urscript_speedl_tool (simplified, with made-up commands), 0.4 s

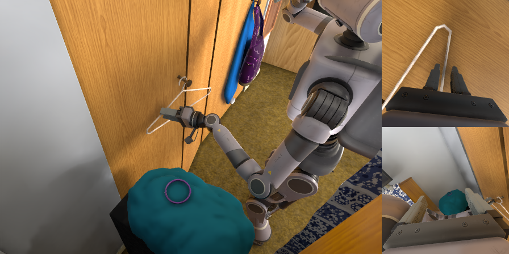R 330 271 803, -69 7 -72, -66 35 66, 94. L -68 718 712, -91 17 37, -28 -92 -29, 28. Camera 1642, 4 74 67, 100 -5 0

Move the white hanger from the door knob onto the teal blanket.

right: speedl(in_tool([0.000, 0.000, 0.000, 0.00, 0.00, 0.00]), a=5)
right: rq_move(0)
left: speedl(in_tool([-0.001, -0.001, 0.014, 0.00, 0.00, -0.01]), a=5)
left: rq_move(178)
